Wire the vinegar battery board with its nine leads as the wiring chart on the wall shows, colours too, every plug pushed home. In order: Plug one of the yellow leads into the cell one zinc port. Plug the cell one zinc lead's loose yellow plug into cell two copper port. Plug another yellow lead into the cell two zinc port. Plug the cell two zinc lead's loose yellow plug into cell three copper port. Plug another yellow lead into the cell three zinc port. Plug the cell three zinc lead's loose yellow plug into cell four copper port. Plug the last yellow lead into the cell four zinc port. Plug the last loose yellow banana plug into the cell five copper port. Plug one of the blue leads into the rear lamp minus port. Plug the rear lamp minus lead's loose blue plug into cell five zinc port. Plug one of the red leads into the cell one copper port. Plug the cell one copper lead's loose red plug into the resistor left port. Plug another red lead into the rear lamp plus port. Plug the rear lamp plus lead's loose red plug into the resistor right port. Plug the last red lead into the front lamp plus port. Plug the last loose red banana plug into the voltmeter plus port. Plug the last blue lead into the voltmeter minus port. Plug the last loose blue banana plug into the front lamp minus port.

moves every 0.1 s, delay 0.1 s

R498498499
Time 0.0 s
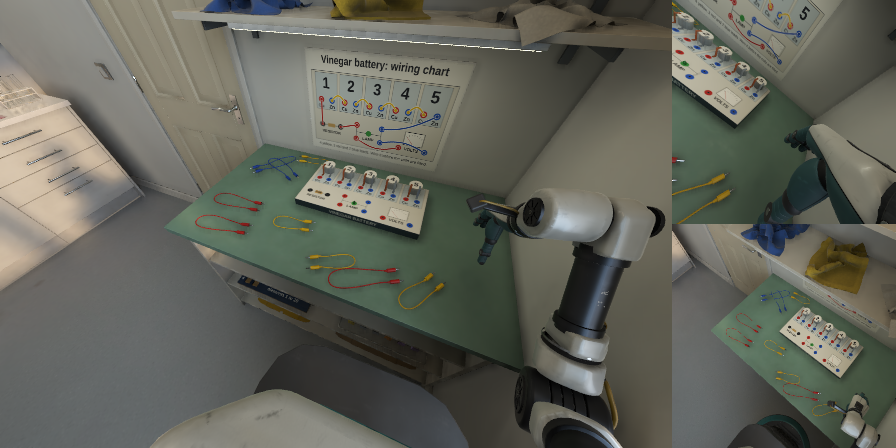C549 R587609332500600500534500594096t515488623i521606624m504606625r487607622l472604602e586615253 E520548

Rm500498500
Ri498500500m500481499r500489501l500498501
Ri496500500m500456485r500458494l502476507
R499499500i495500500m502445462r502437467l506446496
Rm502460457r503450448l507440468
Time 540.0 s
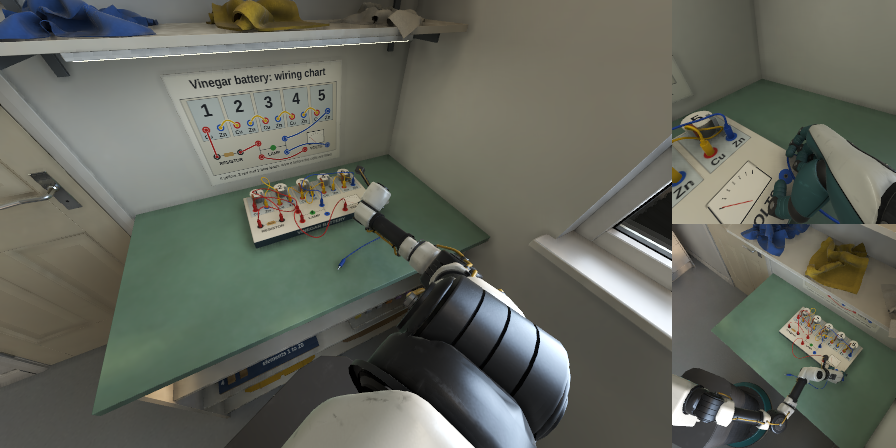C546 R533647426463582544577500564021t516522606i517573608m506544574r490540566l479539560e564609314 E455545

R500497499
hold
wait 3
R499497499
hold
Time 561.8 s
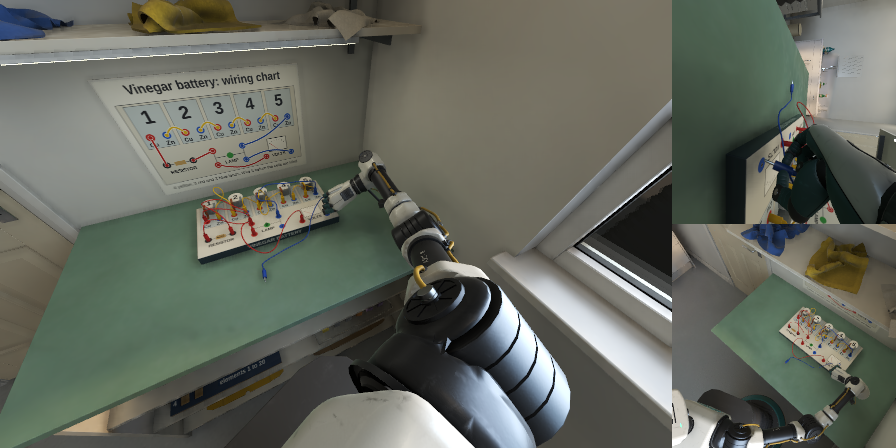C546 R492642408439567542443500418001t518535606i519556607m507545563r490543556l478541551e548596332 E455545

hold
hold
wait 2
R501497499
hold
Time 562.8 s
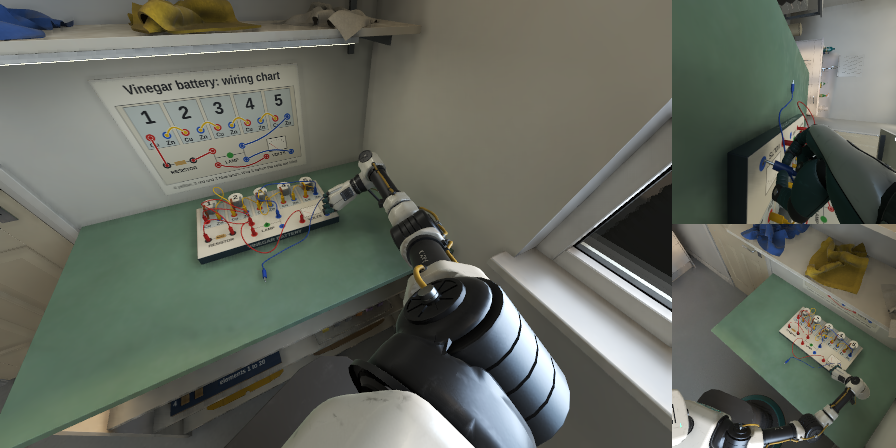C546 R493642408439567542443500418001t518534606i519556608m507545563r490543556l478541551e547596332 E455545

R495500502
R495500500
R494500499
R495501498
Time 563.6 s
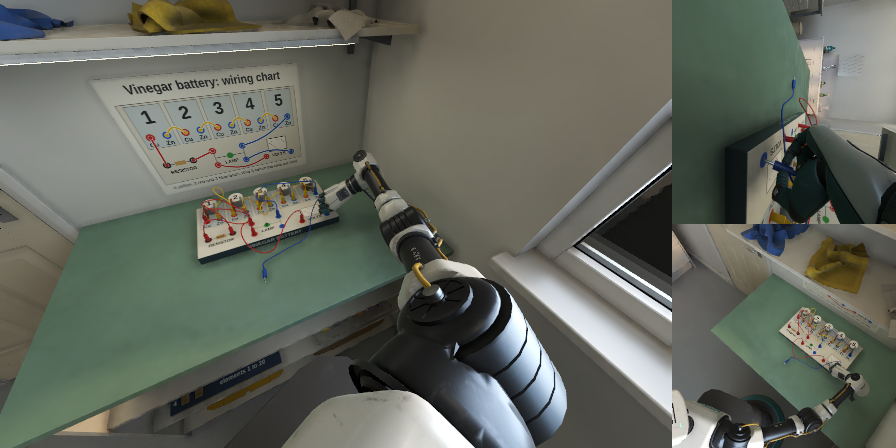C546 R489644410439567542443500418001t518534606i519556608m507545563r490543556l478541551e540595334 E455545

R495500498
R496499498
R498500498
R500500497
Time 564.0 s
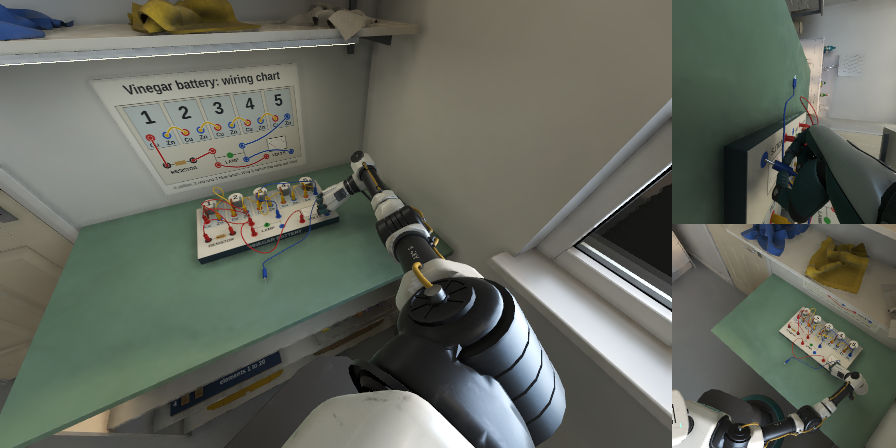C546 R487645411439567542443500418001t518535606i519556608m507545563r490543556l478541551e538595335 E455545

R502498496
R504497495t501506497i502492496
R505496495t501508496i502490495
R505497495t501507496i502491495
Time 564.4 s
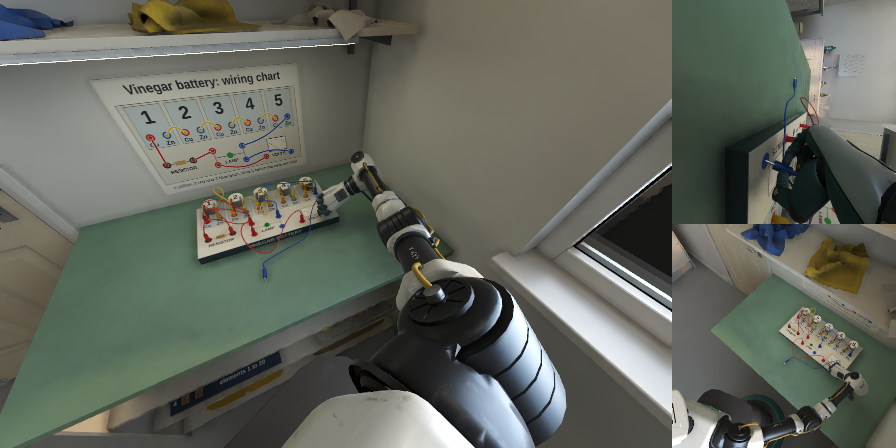C546 R488645410439567542443500418001t518534606i519556608m507545563r490543556l478541551e540595334 E455545

R505497496t501505498i501493497
R505498496t501507497i501492496
R505499495t501506497i500493496
R505499496
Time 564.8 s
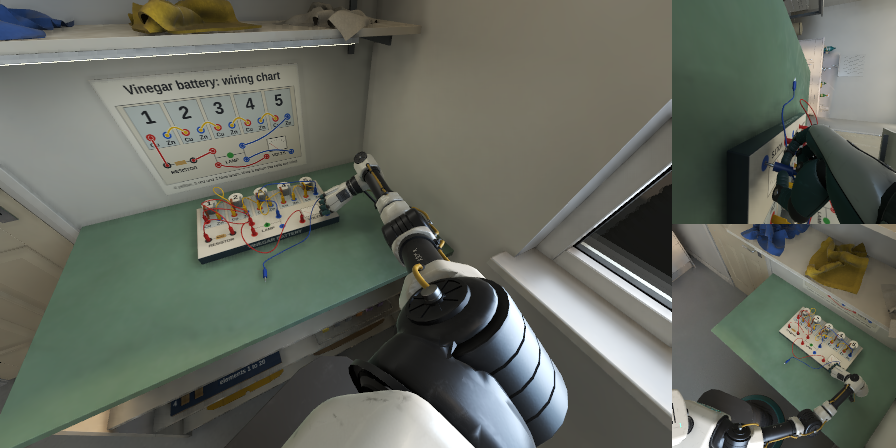C546 R490644409439567542443500418001t518534606i519556608m507545563r490543556l478541551e543596333 E455545

R504499497t502508496i502491495
Rt502509495i502490494
Rt502511494i502488493
Rt502512493i502487491
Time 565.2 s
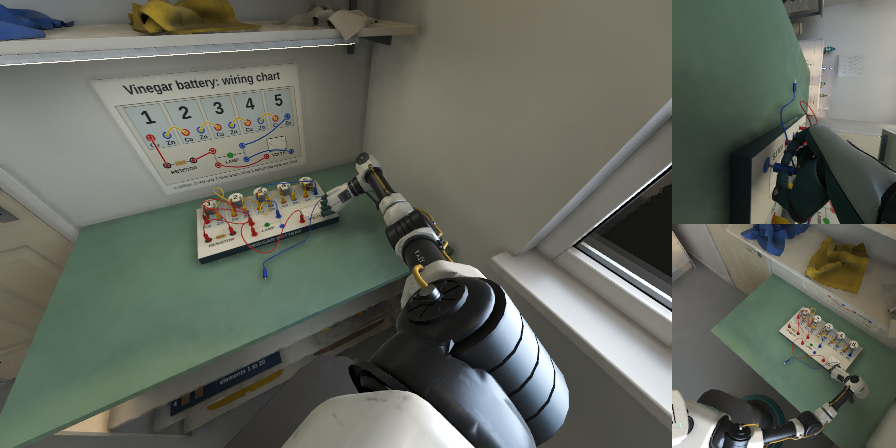C546 R491644409439567542443500418002t518534606i520557608m507545563r490543556l478541551e544596333 E455545

Rt502514492i503486490
hold
hold
hold
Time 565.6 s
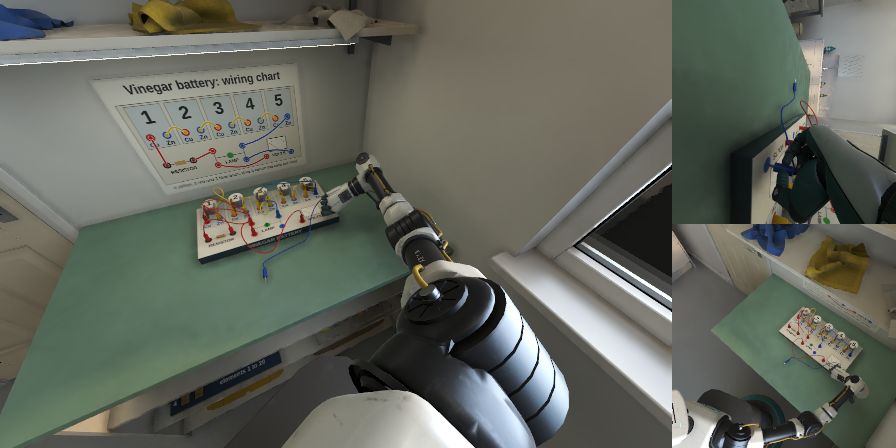C546 R491644409439567542443500418001t518534606i518557608m507545563r490543556l478541551e544596333 E455545

hold
R501500498t503520488i505480486
R501501498t503521486i505479484
R501503497t503523485i505477483
R501504497t504523485
R501505498
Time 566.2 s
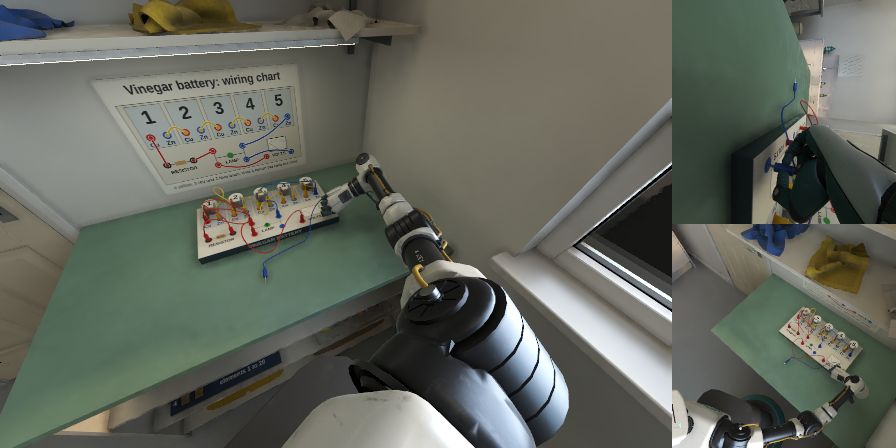C546 R491645409439567542443500418001t517535606i518557608m507545563r490543556l478541551e544596333 E455545

R500504498
R500505498
R501507498
R501509498
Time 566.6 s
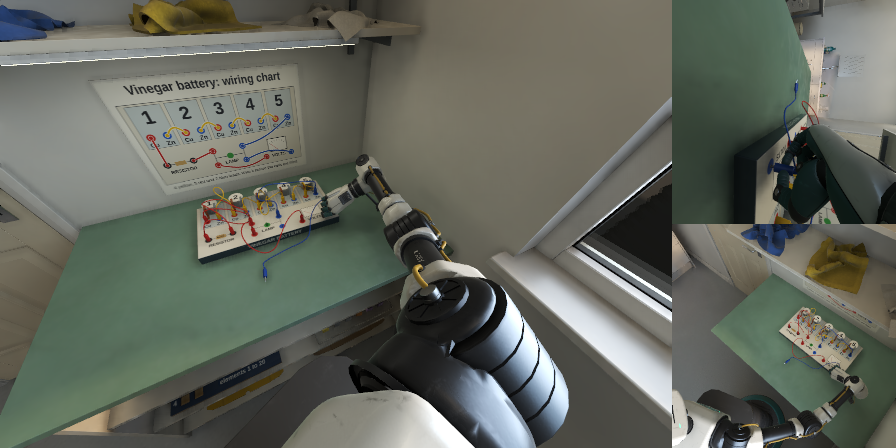C546 R491646409439567542443500418001t517535606i519557609m507545563r490543556l478541551e543596334 E455545

R501511498
R500511498
R500510498t504524485
R500508497
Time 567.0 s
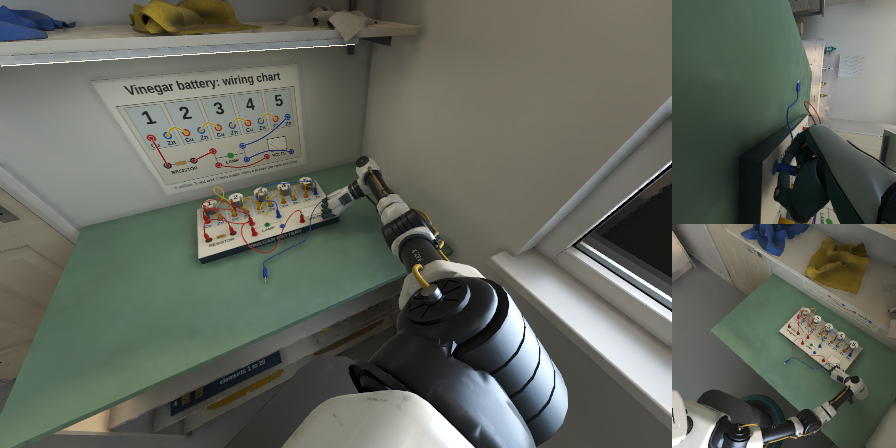C546 R491648409439567542443500418001t516535606i519557609m507545563r490543556l478541551e542596334 E455545

hold
hold
R500500497t504521487i505479484m500500501r500500501l500500501
R500497497t503511494i502490492m500499505r500498503l501498502
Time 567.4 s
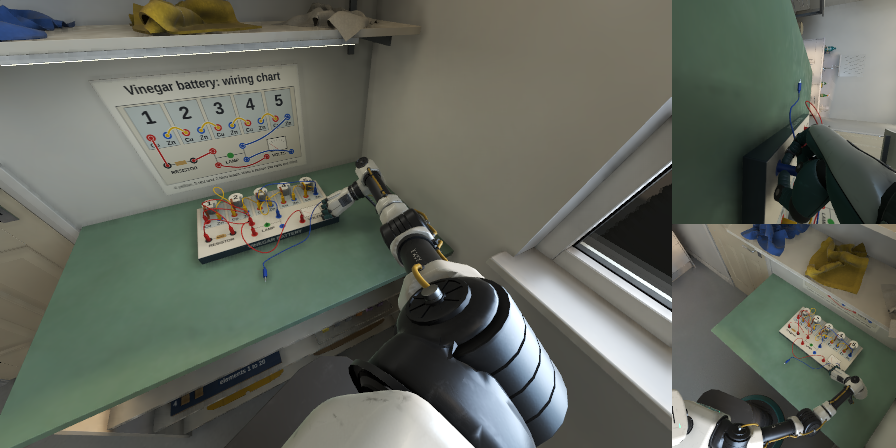C546 R491649409439567542443500418001t516535606i518557609m507545563r490543556l478541551e541596334 E455545

R500496497t502498500i500504498m500499509r500499505l501498505
R501495497t501493502i499509499m500500507r500498505l501498507
R502493496t501492502i499510500m500500506r500499505l500499506
R504490495i499506501m499499505r500500504
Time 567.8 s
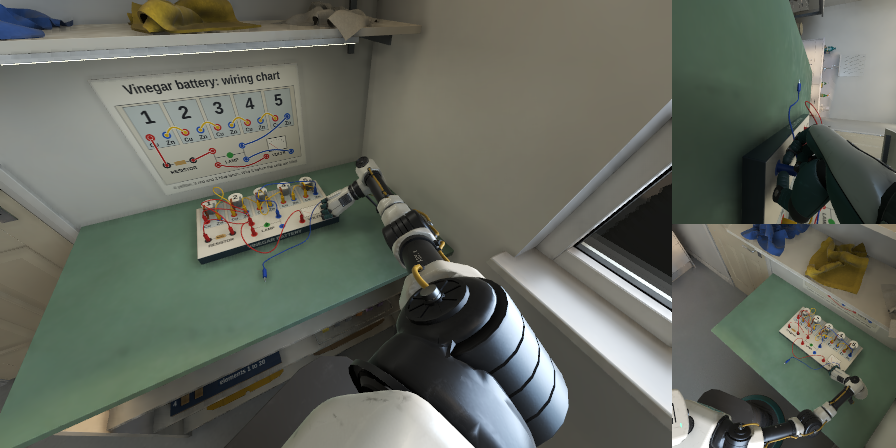C546 R492648408439568542443499418005t517533606i518561607m507544570r490541561l479539556e543597333 E455545

R507485493t500498499m499500503r500500503
R510482491t500500499i500499500m500500501r500500502
R511482491t500501499l501500501
R509484492r500500501
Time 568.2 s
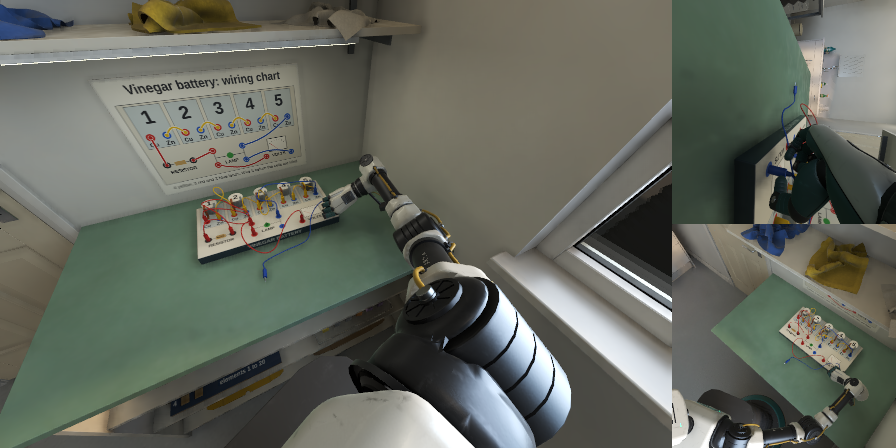C546 R494644406439567542443500418013t517527607i517567608m506543574r490541565l478539559e551597331 E455545

R505489494
hold
hold
hold
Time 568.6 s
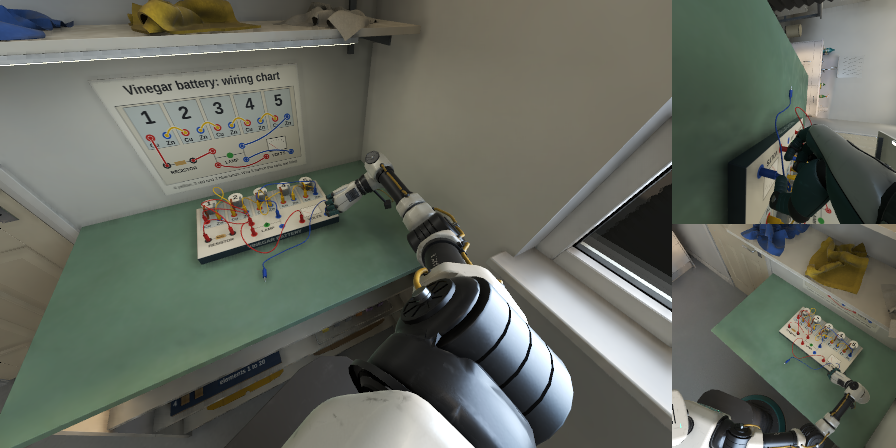C546 R497640405439567542443500418012t517528606i517566608m506543574r490541566l479539560e556595329 E455545

hold
R500496498t500499500i500501500
R499493498
R498486497
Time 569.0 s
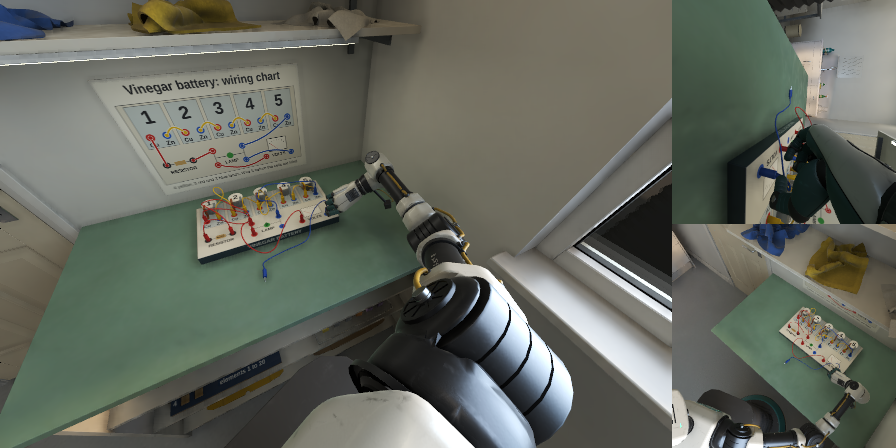C546 R497639405439567542443500418012t517528606i517566608m506543574r490541566l479539560e556595329 E455545

R495477494498501500500
R485465485492502497500
R474458476484504495500
R464465468478505492500
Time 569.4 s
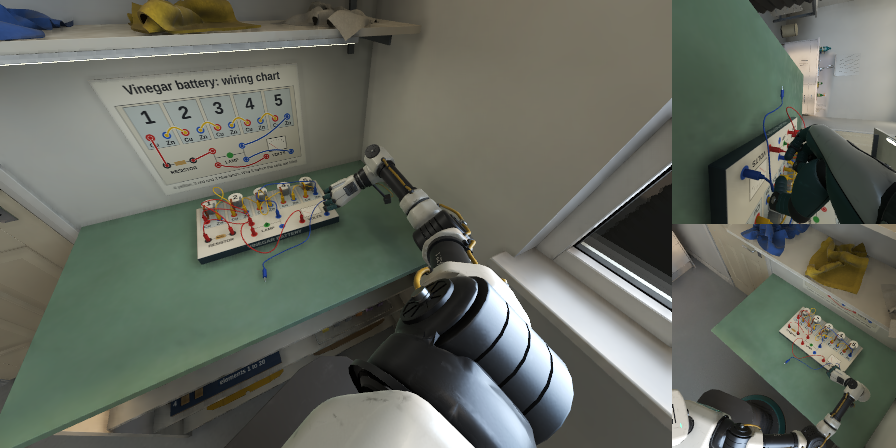C546 R494631402441570540442497419013t517527606i517567608m506543574r490541566l479539560e559593329 E455545

R458477464475507490500
R455488462473508487500
R454493462471509484500
R454496462470510482500
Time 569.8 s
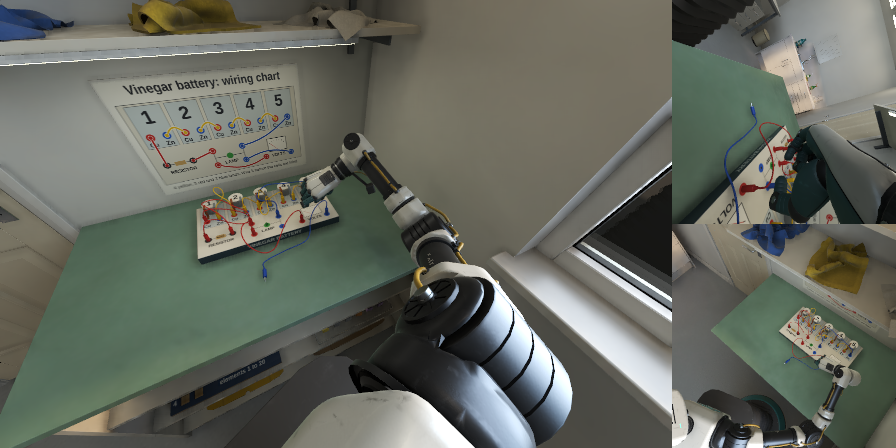C546 R478621387455588517433479429013t517527606i517567608m506543574r490541566l479539560e551597330 E455545

R452498460470512480500
R451502459472513477500
R452508459475513476500
R456521461478513477500
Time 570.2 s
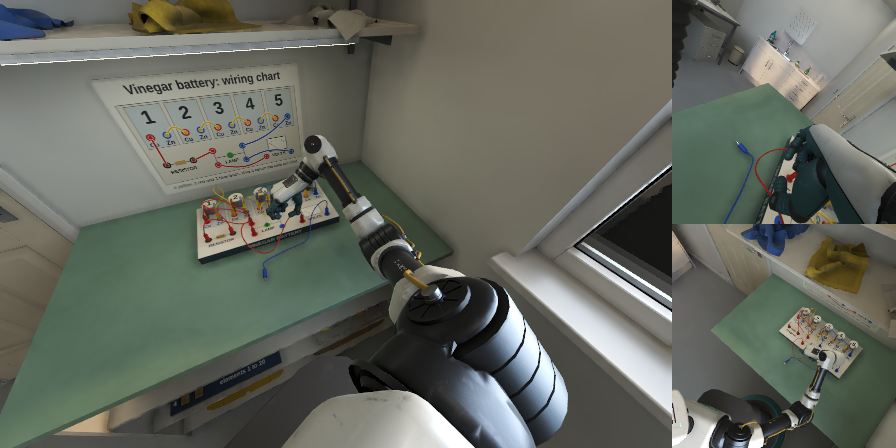C546 R459622370483597482416476452013t517527606i517567608m506543574r490541566l479539560e526605329 E455545

R462535466482513478500
R471544474487511482500
R480545482491508487500
R490536490495505492500
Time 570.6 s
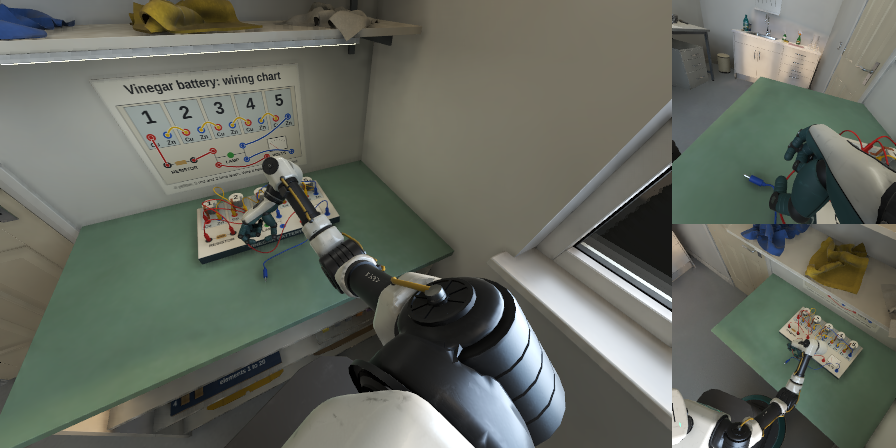C546 R444635355507590457404494472013t517527606i517567608m506543574r490541566l479539560e506609320 E455545

R496523495
R499510499
hold
hold
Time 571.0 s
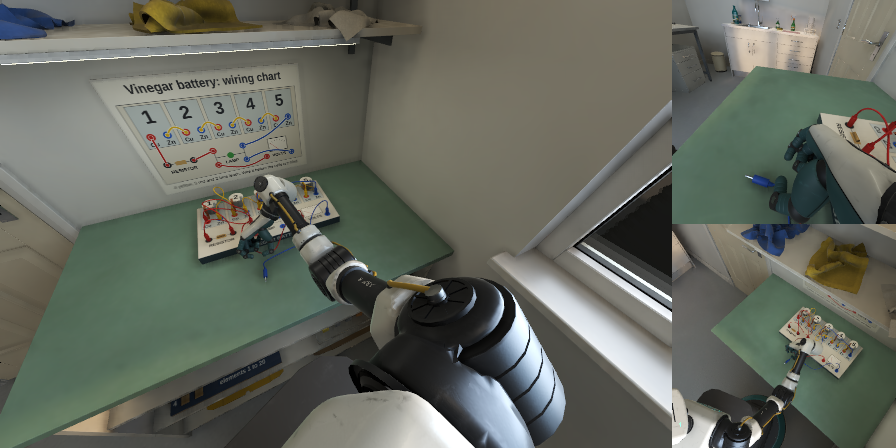C546 R442647353511587452403500476013t517527606i517567608m506543574r490541566l479539560e502610317 E455545

R500498498
hold
hold
R503500494
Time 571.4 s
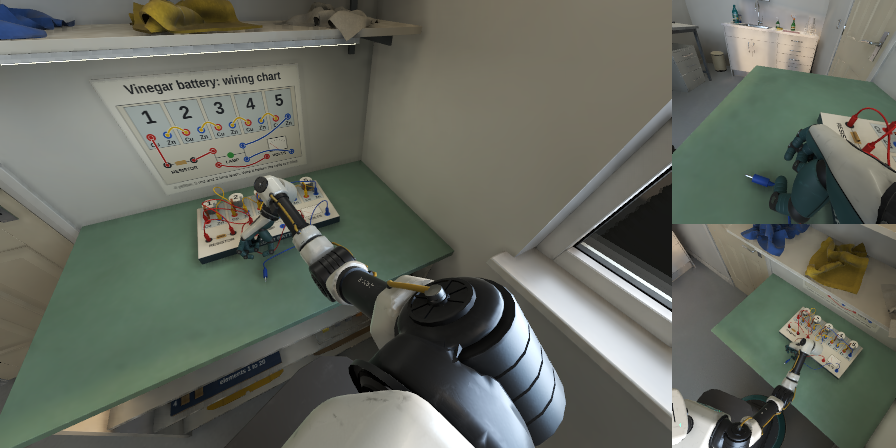C546 R442647353511587453403500476013t517527606i517567608m506543574r490541566l479539560e502610317 E455545

R506503489500501500500
R510510483
R511516481
R508519486
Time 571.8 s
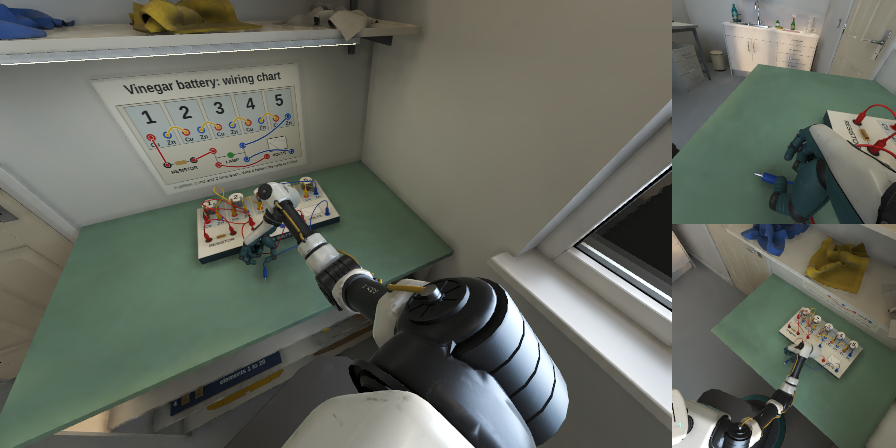C546 R445650348511587453403500477013t517527606i517567608m506543574r490541566l479539560e505615314 E455545

R503519493
R500514498
R500509499
R500505499
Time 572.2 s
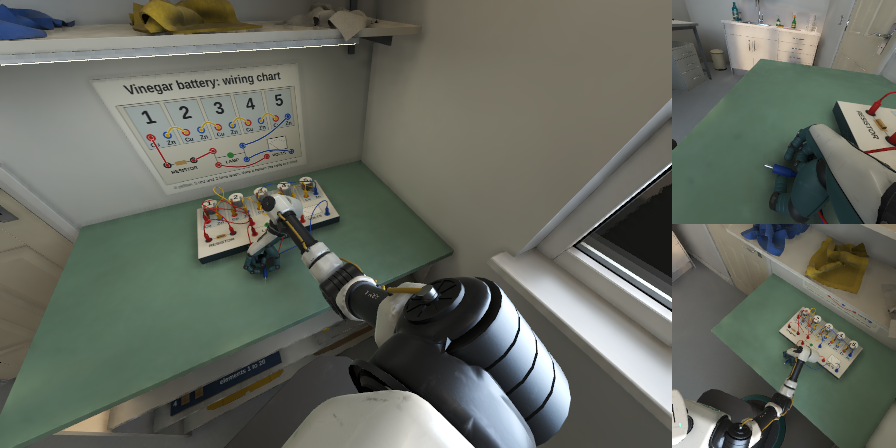C546 R446658346511587452403500477013t517527606i517567608m506543574r490541566l479539560e508618311 E455545

R500504498l500501500
R500502498
Rl500501499
hold
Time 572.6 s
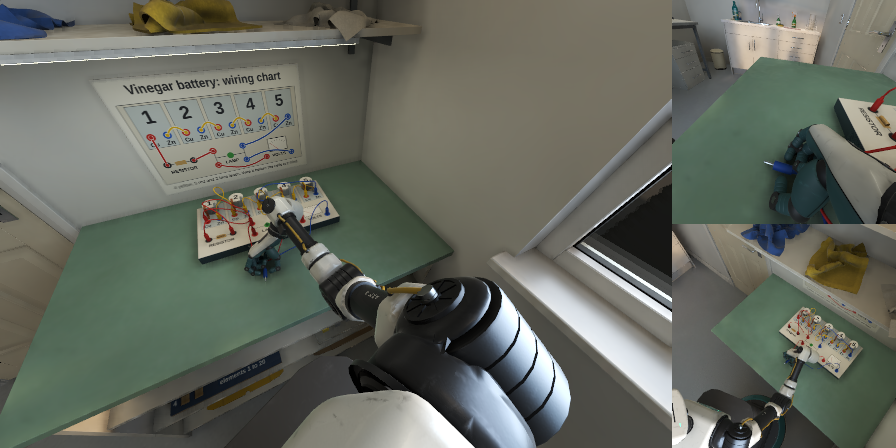C546 R446660346511587452403500477013t517527606i517567608m506543574r490541566l479539560e507618311 E455545

hold
Rl500499500
hold
R500499499
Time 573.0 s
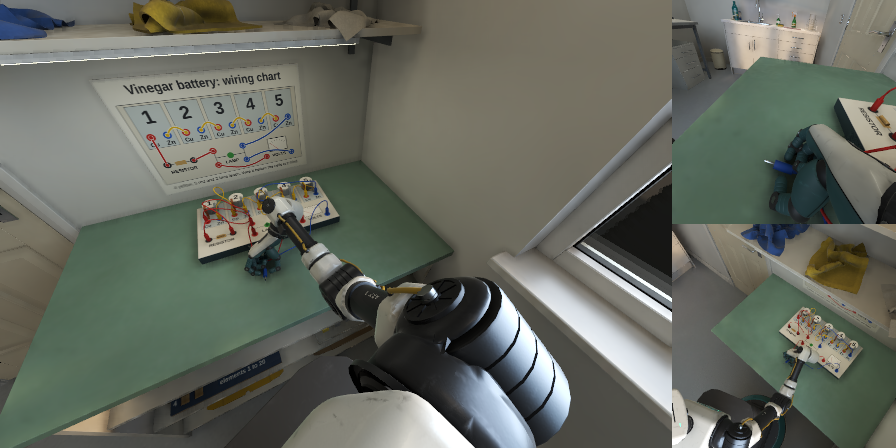C546 R446660346511587452403500477013t517527606i517567608m506543574r490541566l479539559e507618311 E455545

Rl501500500
hold
hold
hold
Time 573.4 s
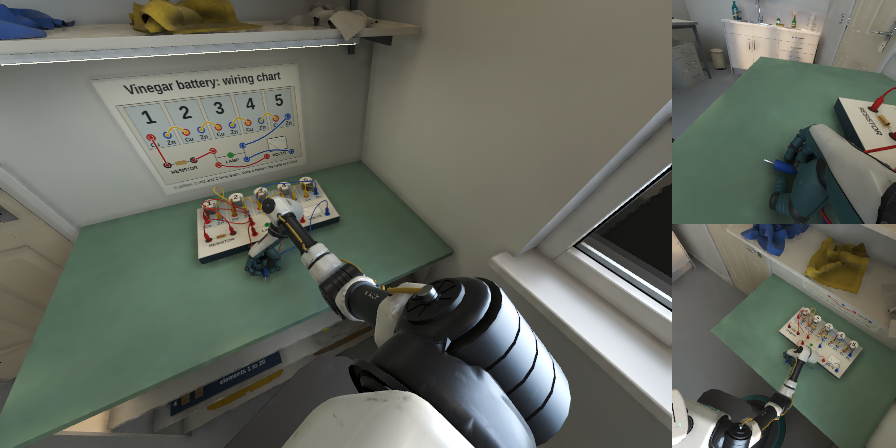C546 R446660346511587452403500477013t517527606i517567608m506543574r490541566l479539559e507618311 E455545

hold
R500499499t500505500i500495500
R500500499
Ri501495500
Ri501495500
